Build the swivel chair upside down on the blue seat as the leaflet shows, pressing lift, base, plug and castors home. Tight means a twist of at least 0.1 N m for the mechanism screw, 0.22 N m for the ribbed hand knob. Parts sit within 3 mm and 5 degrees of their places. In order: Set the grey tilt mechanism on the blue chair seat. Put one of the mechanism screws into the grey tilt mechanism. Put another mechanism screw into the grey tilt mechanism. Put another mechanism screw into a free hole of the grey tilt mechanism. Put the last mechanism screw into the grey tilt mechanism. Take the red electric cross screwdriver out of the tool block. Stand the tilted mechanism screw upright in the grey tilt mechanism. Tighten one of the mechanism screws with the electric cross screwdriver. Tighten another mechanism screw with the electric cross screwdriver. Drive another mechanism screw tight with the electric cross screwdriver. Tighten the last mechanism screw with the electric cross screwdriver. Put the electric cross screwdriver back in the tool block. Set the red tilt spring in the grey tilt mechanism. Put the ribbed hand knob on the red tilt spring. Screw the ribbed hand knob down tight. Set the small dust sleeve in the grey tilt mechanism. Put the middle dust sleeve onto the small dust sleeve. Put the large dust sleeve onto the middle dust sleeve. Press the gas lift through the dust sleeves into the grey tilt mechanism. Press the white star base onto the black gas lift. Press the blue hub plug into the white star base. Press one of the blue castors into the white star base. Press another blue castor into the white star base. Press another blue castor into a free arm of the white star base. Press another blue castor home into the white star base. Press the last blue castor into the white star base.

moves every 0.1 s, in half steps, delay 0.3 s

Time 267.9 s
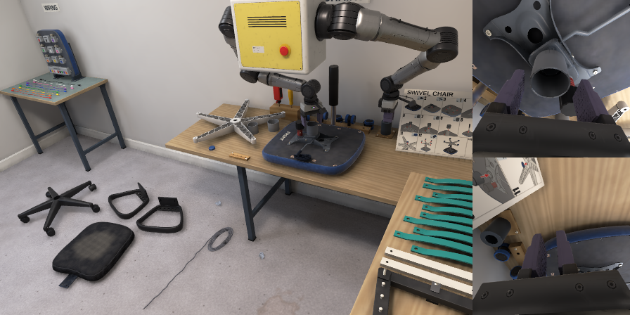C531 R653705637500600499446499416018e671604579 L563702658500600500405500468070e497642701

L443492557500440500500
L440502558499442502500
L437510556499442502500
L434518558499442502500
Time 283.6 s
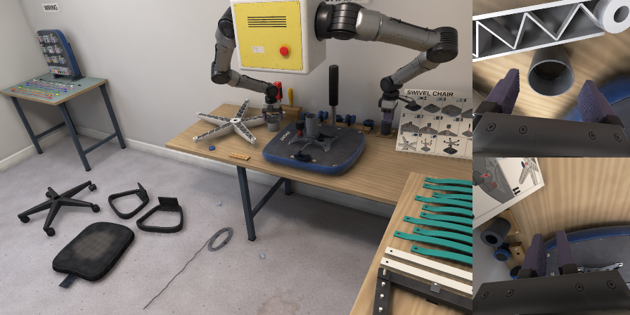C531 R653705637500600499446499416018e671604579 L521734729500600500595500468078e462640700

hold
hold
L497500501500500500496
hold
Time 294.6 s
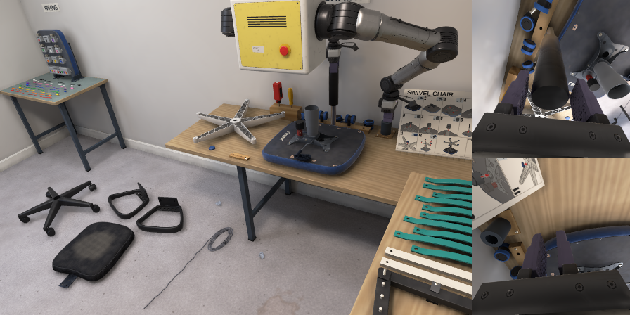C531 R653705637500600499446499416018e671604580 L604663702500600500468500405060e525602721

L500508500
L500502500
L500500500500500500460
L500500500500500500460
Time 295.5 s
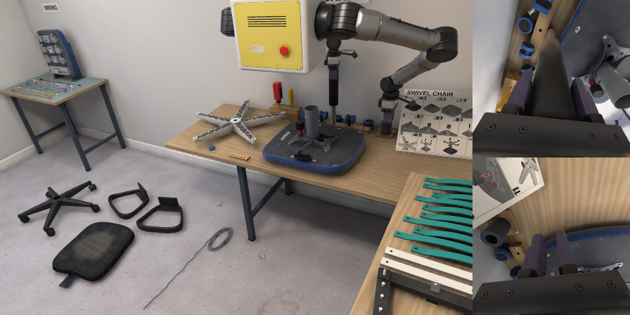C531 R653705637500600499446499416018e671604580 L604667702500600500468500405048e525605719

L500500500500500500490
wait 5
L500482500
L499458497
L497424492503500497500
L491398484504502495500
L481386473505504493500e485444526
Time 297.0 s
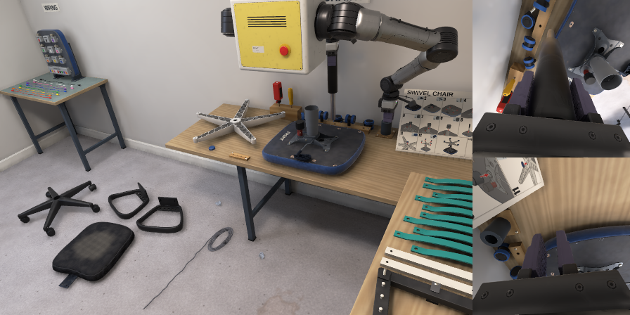C531 R653705637500600499446499416018e671604579 L599642696504600503466504406048e522593725

L455400445501512498500e496450509
L451404439498512499500e500452506
L446406435497512501500e506450502
L443414432497514503500e505424504
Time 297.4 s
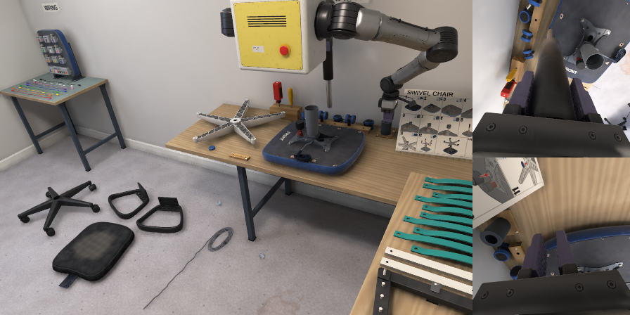C531 R653705637500600499446499416018e671604580 L590620685506600505459507409048e520582728

L441422427497516503500e507418499
L436436423498516506500e519440490
L434458418498514506500e527464487
L451506435499508504500e523494492
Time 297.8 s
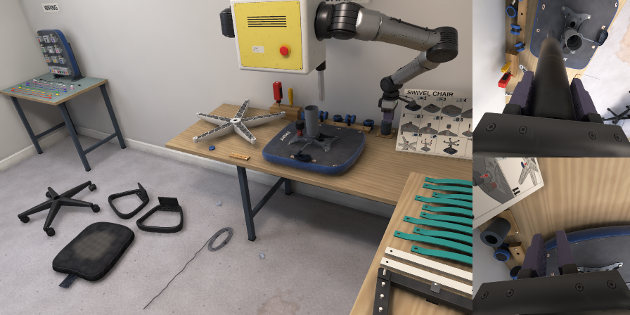C531 R653705637500600499446499416018e671604580 L577602670503600501450503414048e521568728

L470554462e515526495
L485578483
L496582494
L500582500
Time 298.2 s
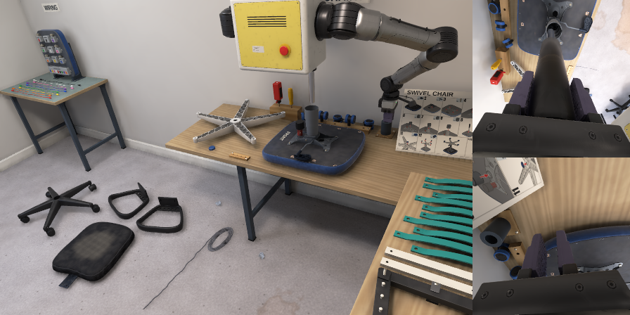C531 R653705637500600499446499416018e671604580 L566604656501600500444501417048e525567726

L500582500
L500576500
L500568500
L499544502
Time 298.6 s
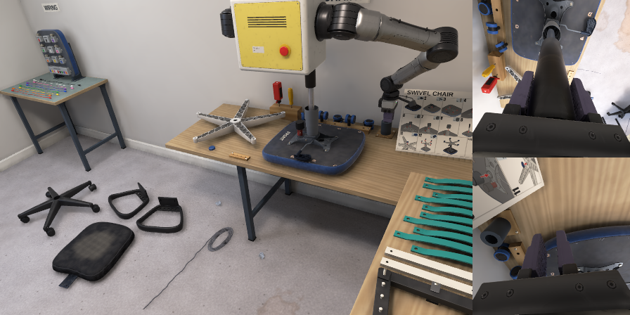C531 R653705637500600499446499416018e671604579 L566623655501600500444501417048e525581726

L499520502
L500504500
hold
hold
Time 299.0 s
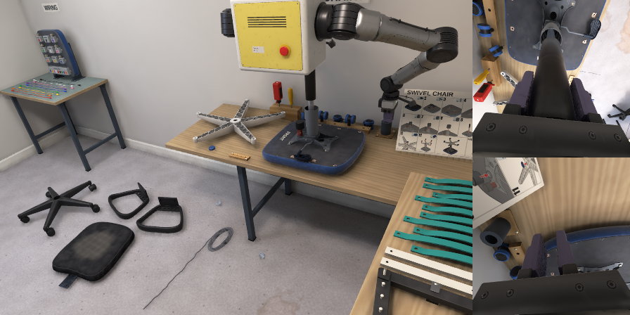C531 R653705637500600499446499416018e671604579 L566635655500600500444500417048e523588726

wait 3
L501494503
L501492503
hold
L502494501
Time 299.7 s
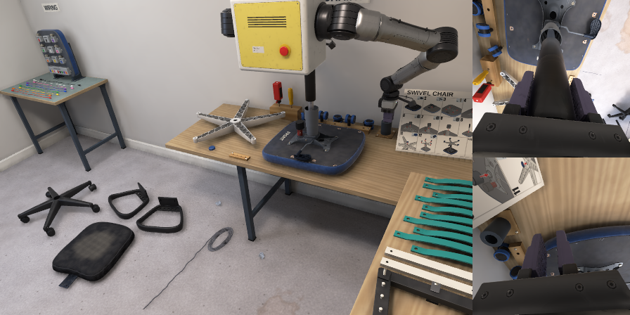C531 R653705637500600499446499416018e671604579 L566635655500600500444500417048e524589725

hold
hold
L500496500
L500498500
L501500498
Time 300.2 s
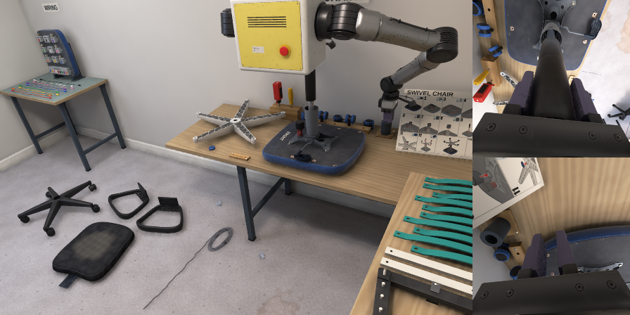C531 R653705637500600499446499416018e671604579 L566635655500600500444500417048e524588725

L501504496498500499500
L501506498
L500504500
L502504501
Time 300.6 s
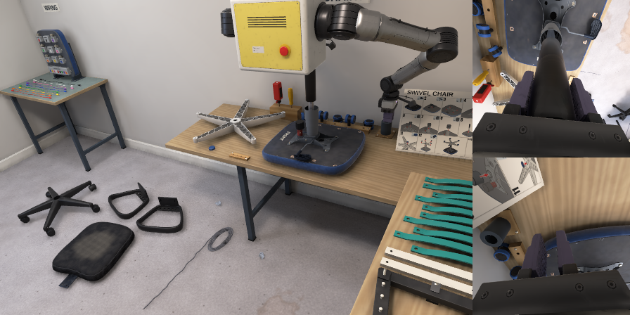C531 R653705637500600499446499416018e671604579 L566637655501600499444500417048e524590725

L502504501
L500506500
L500506500
L500504500
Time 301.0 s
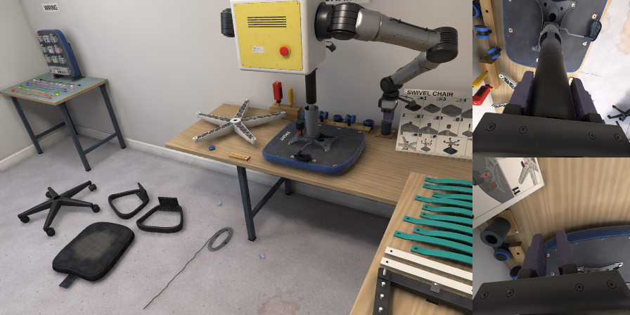C531 R653705637500600499446499416018e671604579 L566639655501600499444500417048e523591725

L500504500
L500504500
L500506500
L500506500
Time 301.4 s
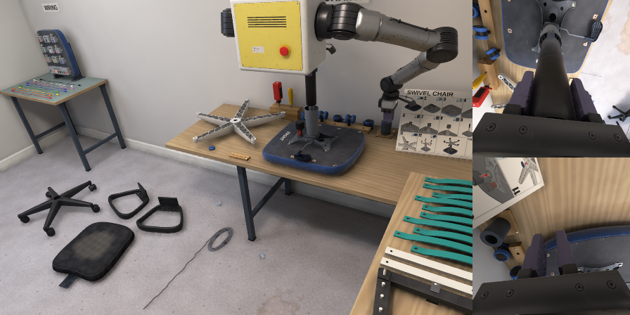C531 R653705637500600499446499416018e671604579 L566641655501600500444500417048e523593725

L500506500
L502504501
L501504503
L500504500
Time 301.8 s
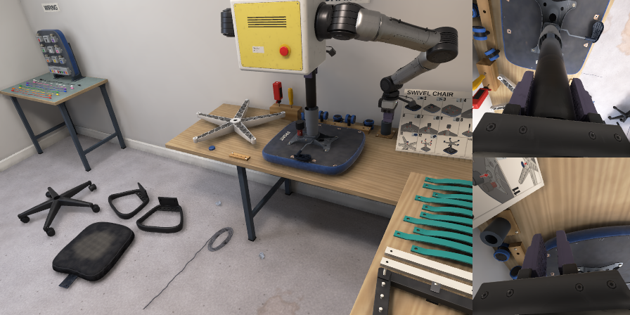C531 R653705637500600499446499416018e671604579 L566644655501600500444500417048e523594724

L500506500
L500506500
L500504500
L500506500
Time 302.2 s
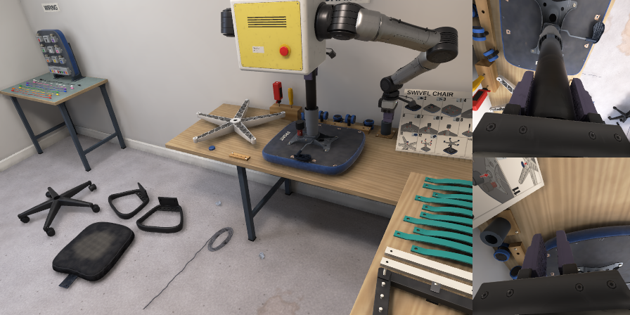C531 R653705637500600499446499416018e671604579 L566646655501600500444500417048e522596724

L500508500
L498510499
L500494500
L498494499
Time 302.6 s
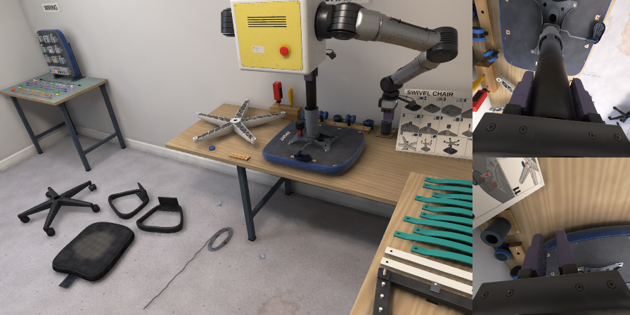C531 R653705637500600499446499416018e671604579 L566647655501600499444500417048e522596724

hold
hold
hold
hold
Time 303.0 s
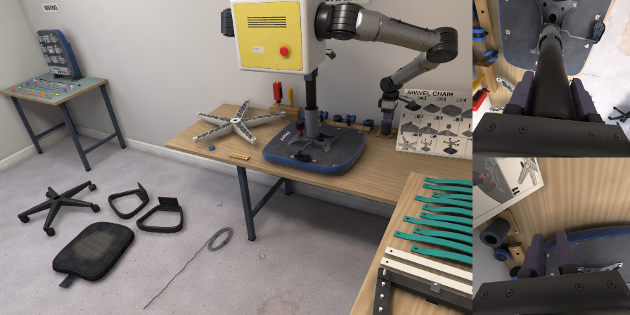C531 R653705637500600499446499416018e671604579 L566647655501600500444500417048e522596724

L500500500
L500504500
L500510500
L498516499
L498520499
L498524499
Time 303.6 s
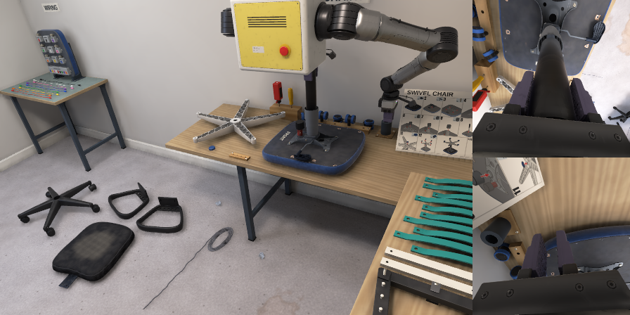C531 R653705637500600499446499416018e671604579 L566647655500600499444500417048e522596724

L498526499
hold
hold
L499516497
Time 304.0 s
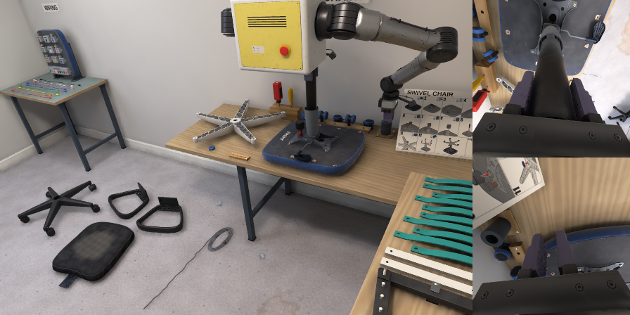C531 R653705637500600499446499416018e671604580 L566647655500600499444500417049e522597724

L499512497
L499506497
L499500497
L499496497
L499490497
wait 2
L500494500
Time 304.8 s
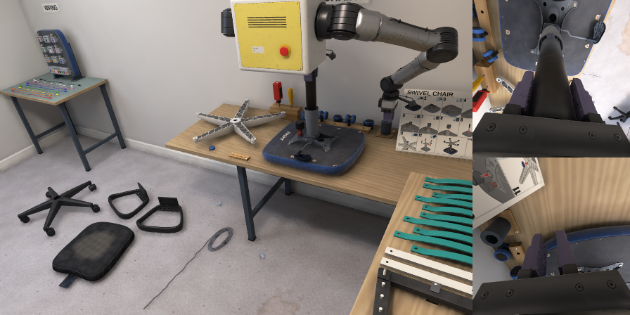C531 R653705637500600499446499416018e671604579 L566647655500600499444500417048e522597724

hold
hold
hold
L500500500500500500516
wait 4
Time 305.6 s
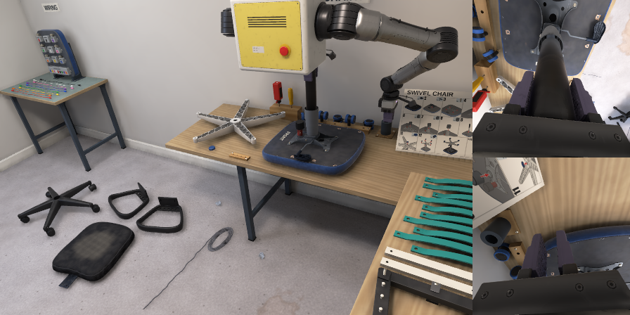C531 R653705637500600499446499416018e671604579 L566647655501600499444500417053e522596724

hold
L500492500
L498472499
L500450500500498500525
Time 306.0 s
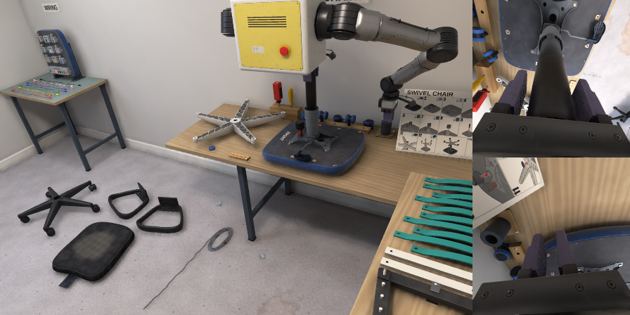C531 R653705637500600499446499416018e671604579 L566647655500600499444500417064e522596724

L501430503500496500500
L503428514500486500500
L507440535497464501500
L507458552496446500500
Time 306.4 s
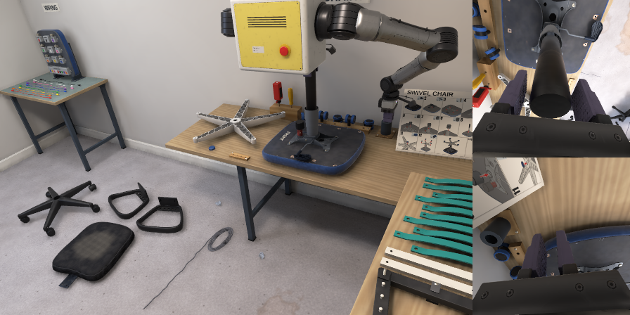C531 R653705637500600499446499416018e671604579 L566635656501600499446500416064e523590725

L504474555494440500500
L498488553493440497500
L493500551493440497500
L488508551492440499500
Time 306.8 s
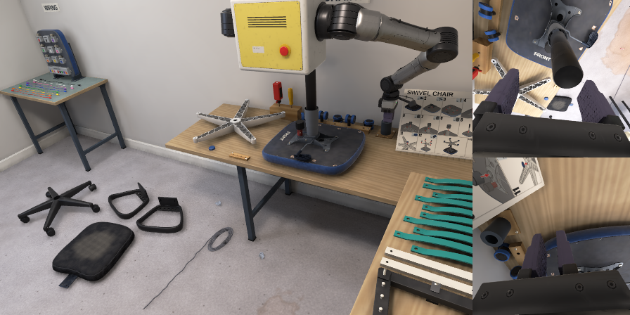C531 R653705637500600499446499416018e671604579 L567627665501600496478497403089e515585729

L484516552492442499500
L479524552492440499500
L473532552492440499500
L468540554491440501500
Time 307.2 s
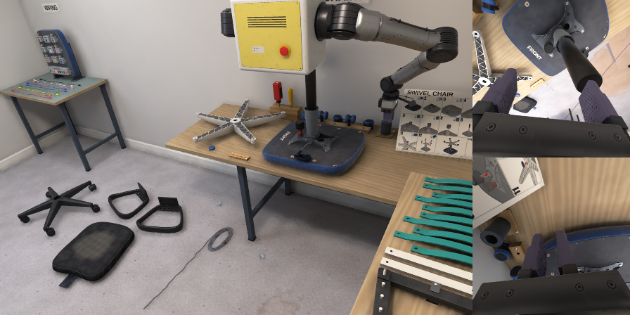C531 R653705637500600499446499416018e671604579 L565628676506599492523491403089e500588733

L463546554491442501500
L461552555491442501500e413518491
L456556556492440503500
L450560555492440503500
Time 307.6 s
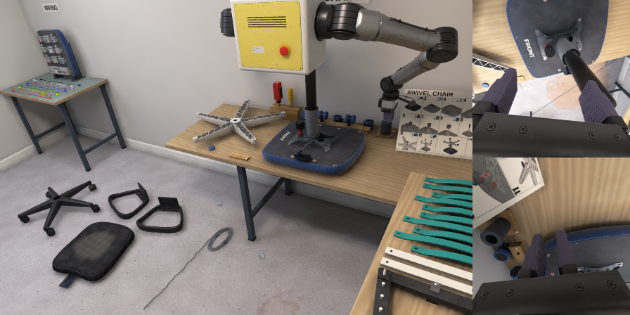C531 R653705637500600499446499416018e671604579 L557638690511599488568484428089e481594732

L445564556493440501500
L441568556492440503500
L438570557494440504500
L435572556494442504500
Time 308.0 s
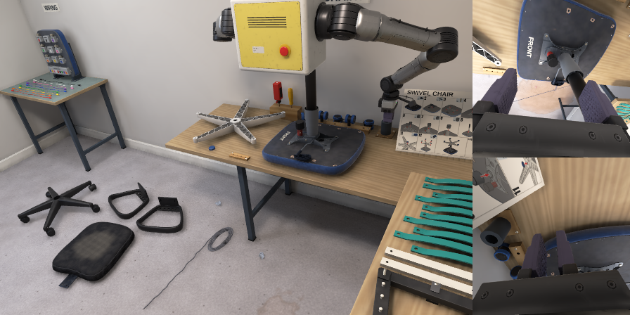C531 R653705637500600499446499416018e671604579 L546652702514598488593482468089e462598728

L431574554494442504500
L427574553496442505500
L425574552498442506500e450498474
L422574551498444506500e456496476
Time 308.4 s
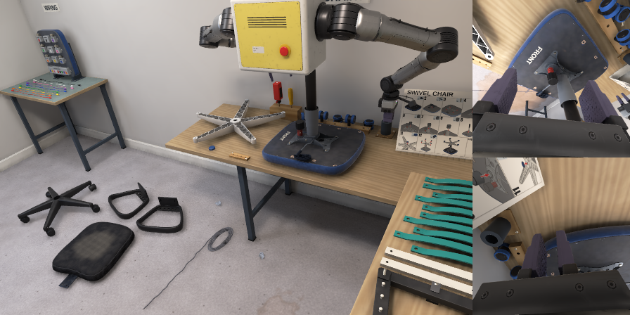C531 R653705637500600499446499416018e671604579 L531668715516598490598485513089e446600721

L421572548496444505500e460498475
L418572545496444505500e467502476
L416572542498446506500e472504478
L415572541500446506500e477506482
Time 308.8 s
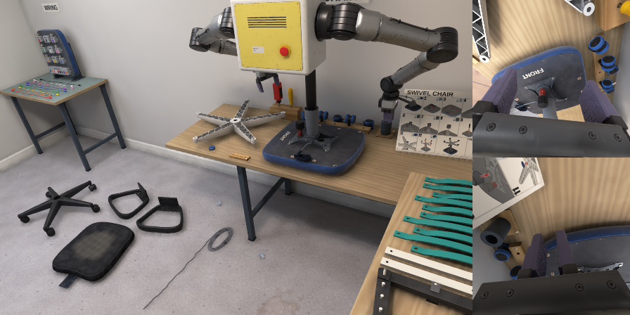C531 R653705637500600499446499416018e671604579 L516683724516599493586489549089e436600716

L413568540500446506500
L410566537497444507500
L409566535499442508500
L411566533498442510500
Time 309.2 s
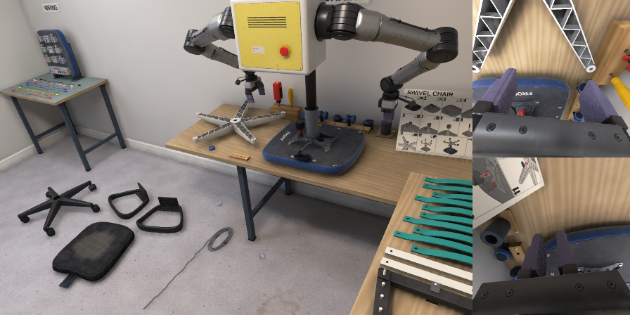C531 R653705637500600499446499416018e671604579 L497699734513599498559494581089e431601711

L415562530497442512500
L425550526497448512500
L445534519497458512500
L467522513499472508500
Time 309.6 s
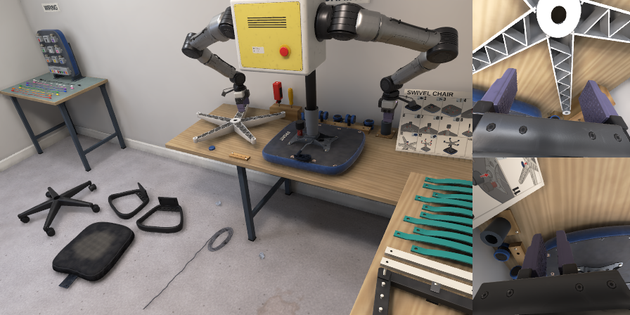C531 R653705637500600499446499416018e671604579 L477713741506600500518499598089e430606709

L487510506500488504500
hold
hold
hold
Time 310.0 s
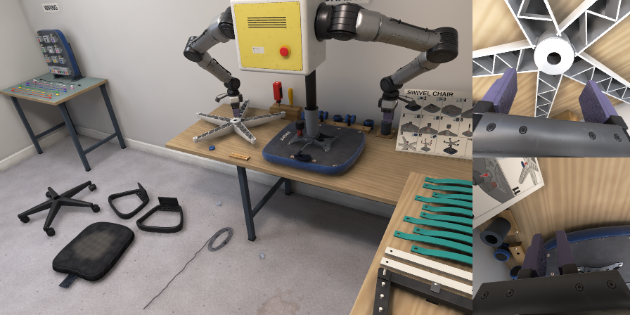C531 R653705637500600499446499416018e671604579 L468718744500600500496500600089e432609708

L489510500500500500487
L478524500
L481538499e515520500
L491546501e525528501
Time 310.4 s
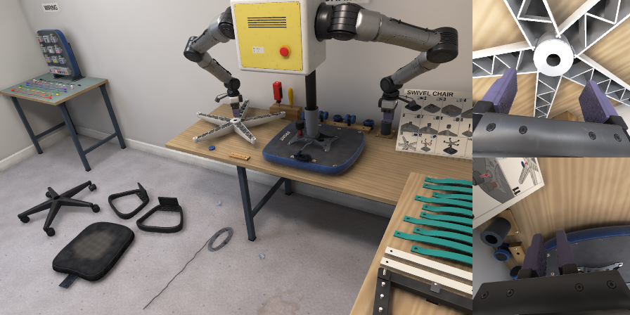C531 R653705637500600499446499416018e671604579 L467720744500600500496500600089e432609708

L499542502
L500536500
L498524499
L500514500
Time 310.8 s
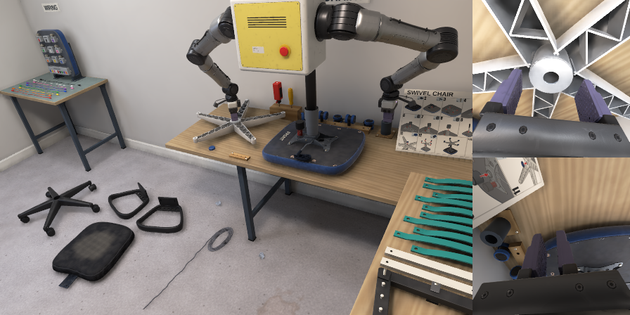C531 R653705637500600499446499416018e671604579 L465728744500600500496500600076e436615708

hold
L500502500
L498500499500500500460
L497500501500500500460
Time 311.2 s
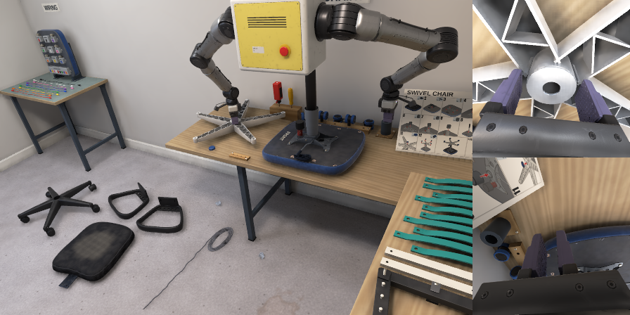C531 R653705637500600499446499416018e671604579 L465732744500600500496500600076e438618707

L499500502500500500460
hold
hold
L500500500500500500460
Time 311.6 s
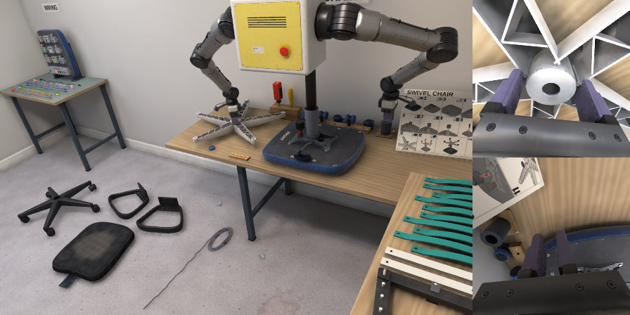C531 R653705637500600499446499416018e671604579 L465732744500600500496500600076e438618707

L500500500500500500490
L500500500500500500490
L500500500500500500490
hold
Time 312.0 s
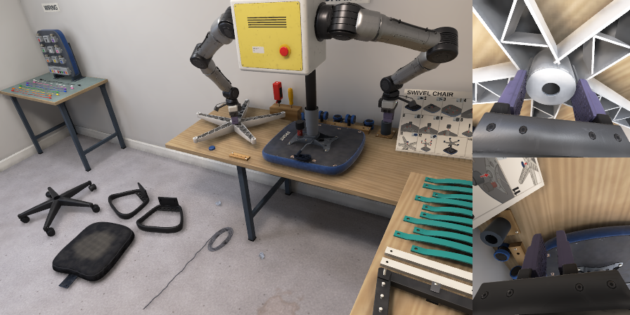C531 R653705637500600499446499416018e671604579 L465732744500600500496500600065e438618707

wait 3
L500484500
L500466500
L500444506
L498424510
L499420508
L501428498501502498500
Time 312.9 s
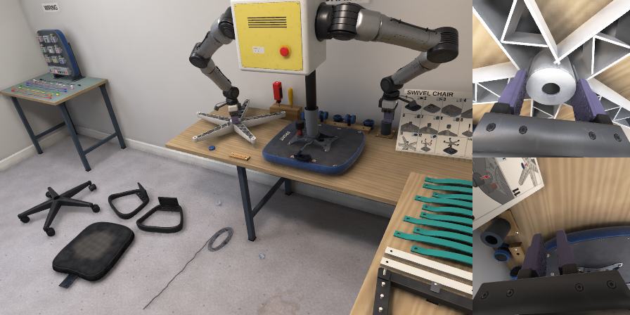C531 R653705636500600499446499416018e671604579 L465729743500600499496501600065e435614708

L511442472501512498500
L522450444500524500500
L534460421500534500500
L536468415498534499500
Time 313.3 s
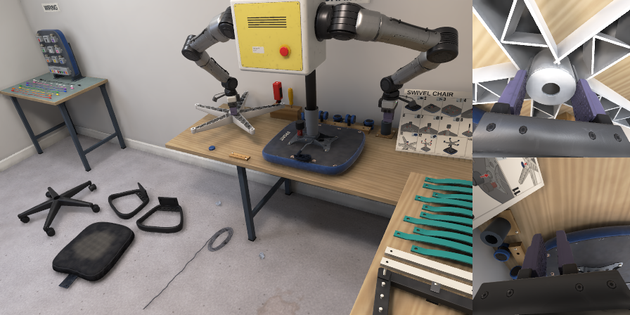C531 R653705637500600499446499416018e671604579 L465714743500600500498500600065e427603707

L529476428498528499500
L519480452498520499500
L509486478
L504490495
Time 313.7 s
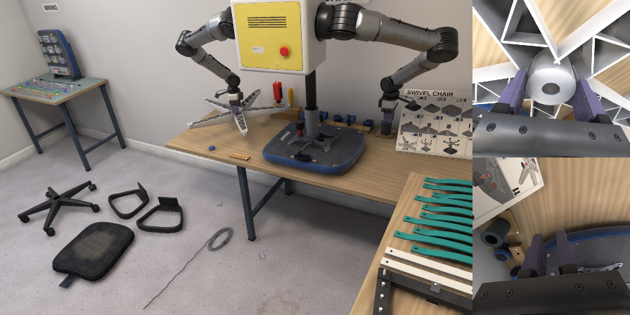C531 R653705637500600499446499416018e671604579 L473707724500600501525500597065e423599705

L501492503501500498500
Le504496506
L499492504500500500500
hold
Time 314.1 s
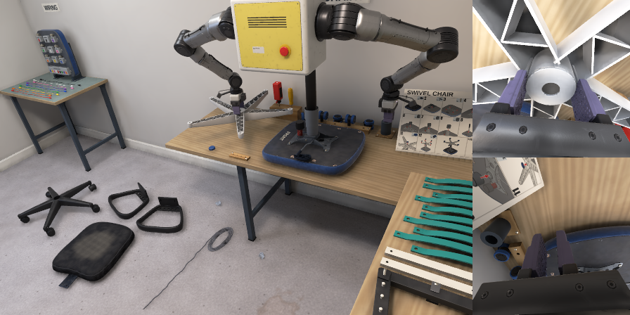C531 R653705637500600499446499416018e671604579 L474706721500600500529500596065e422599704

L499490504
R499492502e500490500 L499482502e499484502
R499476502e500476500 L499466502e499468502
R499460502e501462498 L499452504e497456501
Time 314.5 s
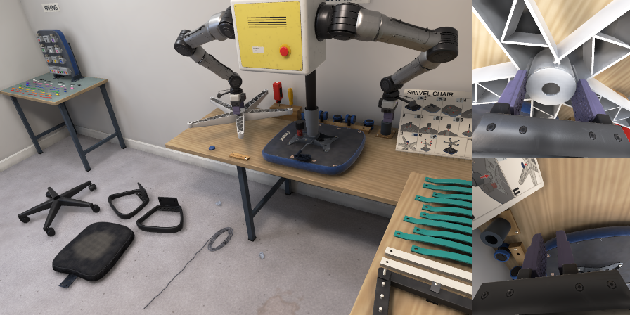C531 R653705637500600499446499416018e671604579 L474706721500600500529500596065e422598705

R499450504e501456496 L499442504e494450498
R499452502e501456498 L499444502e494450498
R499456502e500456500 L499448502e496452499
R501460503e500458500 L499452502e498454499
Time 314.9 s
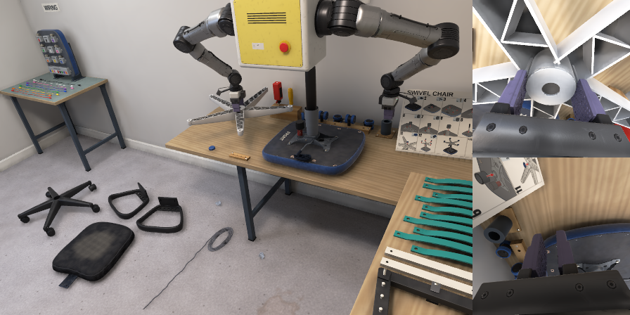C531 R653698637500600499446499416018e671597579 L474699721500600500529500596065e422590705

R499460502e500458500 L499452502e498454499
R499468502e499462504 L499458502e500458500
R499480502e498474506 L499472502e502470501
hold
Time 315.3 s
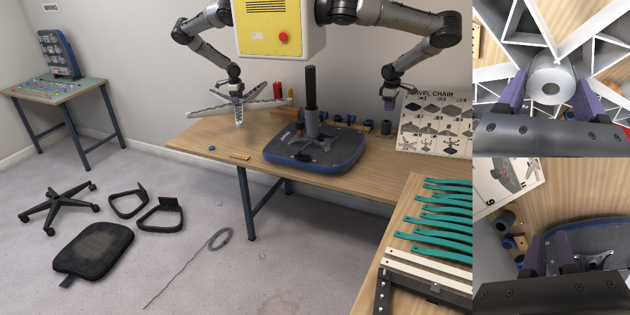C531 R653688637500600499446499416018e671587579 L474689721500600500529500596065e422581705

hold
hold
hold
L503486503
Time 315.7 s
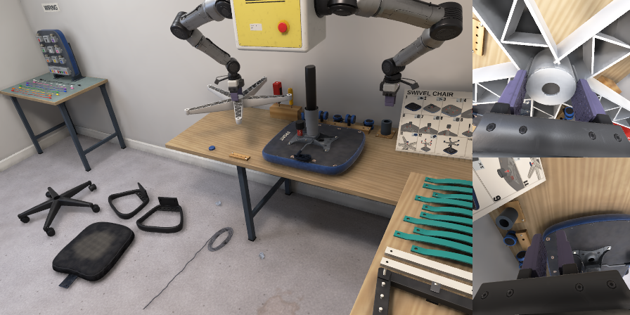C531 R653685637500600499446499416018e671584580 L474686721500600500529500596065e423578705

R499500502 L517468496499502497500
L534444490495504496500
L553422485492504493500
L566408481493506491500
